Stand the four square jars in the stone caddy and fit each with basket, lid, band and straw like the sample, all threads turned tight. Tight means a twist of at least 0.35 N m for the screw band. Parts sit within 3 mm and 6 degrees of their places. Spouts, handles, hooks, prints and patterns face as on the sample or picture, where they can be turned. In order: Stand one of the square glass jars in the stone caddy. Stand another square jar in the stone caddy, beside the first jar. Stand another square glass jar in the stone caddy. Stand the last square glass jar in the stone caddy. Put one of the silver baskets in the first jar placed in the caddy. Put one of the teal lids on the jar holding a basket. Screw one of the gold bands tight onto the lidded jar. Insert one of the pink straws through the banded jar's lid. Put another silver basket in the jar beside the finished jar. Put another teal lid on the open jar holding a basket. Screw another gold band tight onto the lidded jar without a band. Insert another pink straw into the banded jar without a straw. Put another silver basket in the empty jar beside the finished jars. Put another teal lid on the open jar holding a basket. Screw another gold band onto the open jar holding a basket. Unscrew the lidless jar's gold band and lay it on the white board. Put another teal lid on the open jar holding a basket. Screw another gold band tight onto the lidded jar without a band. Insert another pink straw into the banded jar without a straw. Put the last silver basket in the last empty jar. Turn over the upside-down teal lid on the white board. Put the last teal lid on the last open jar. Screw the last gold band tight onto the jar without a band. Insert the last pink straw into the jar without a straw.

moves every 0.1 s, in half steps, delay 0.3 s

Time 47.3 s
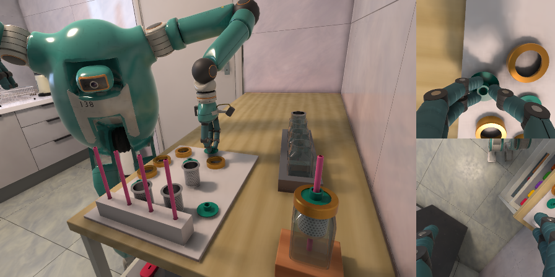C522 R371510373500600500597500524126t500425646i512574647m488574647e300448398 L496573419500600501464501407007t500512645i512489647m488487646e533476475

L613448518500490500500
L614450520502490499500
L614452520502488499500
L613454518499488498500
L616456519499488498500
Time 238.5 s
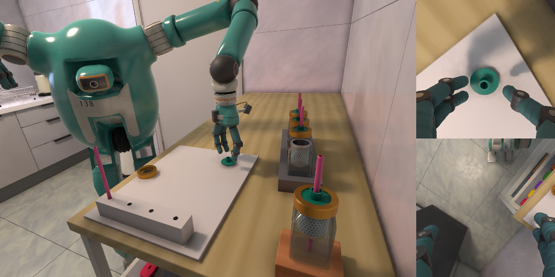C522 R371510373500600500597500524126t500425646i512574647m488574647e301447398 L507574403500600501542501409042t500530645i512471647m488471647e529474460

L499506498t500496500i500505500m500505500
L500508500t500496500i500505500m500505500
L500506500t500496500i500505500m500505500
L500506500t500496500i500505500m500505500
L500506500t500496500i500505500m500505500
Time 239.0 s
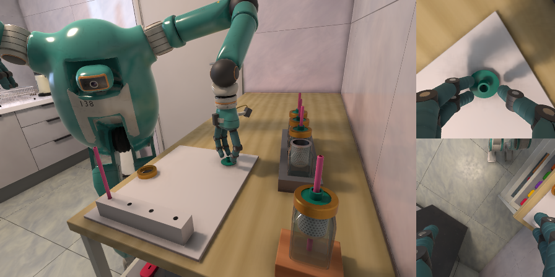C522 R371510373500600500597500524126t500425646i512574647m488574647e301447398 L506576402500600501542501409028t500524645i512478647m488478646e529475459

Lt500496500i500505500m500505500
L500502500t500496500i500505500m500505500
Lt500496500i500505500m500505500
Lt500496500i500505500m500505500
Lt500496500i500505500m500505500
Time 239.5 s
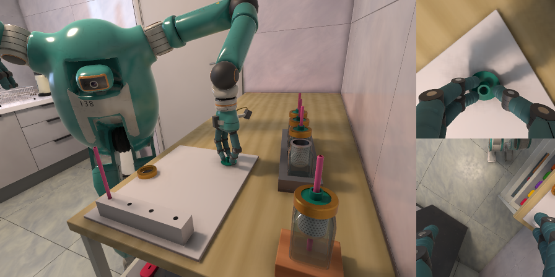C522 R371510373500600500597500524126t500425646i512574647m488574647e301447398 L506578403500600501542501409015t500517645i512485647m488485647e529476458

Lt500501500i500505500m500505500
Lt500499499i500501499m500501499
Lt500495498i500503498m500502498
Lt500491497i500503498m500503498
Li500504498
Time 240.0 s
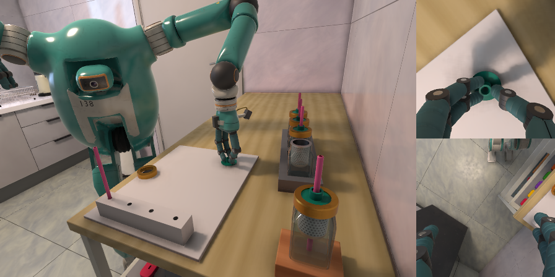C522 R371510373500600500597500524126t500425646i512574647m488574647e301447398 L506578403500600501542501409009t500516646i512490647m488490647e529476458

Lm500504499
Lt500494498i500505498m500505498
hold
hold
L504480499
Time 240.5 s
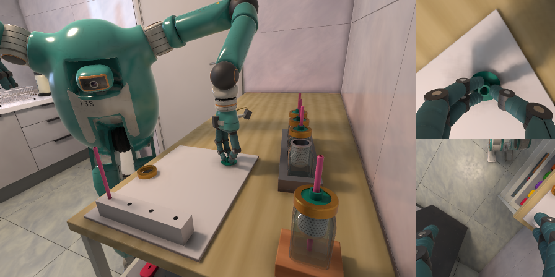C522 R371510373500600500597500524126t500425646i512574647m488574647e301447398 L506578403500600501542501409007t500513645i512490646m488490646e529476458

L510460492
L525442481
L543432471
L560430459
L572434451
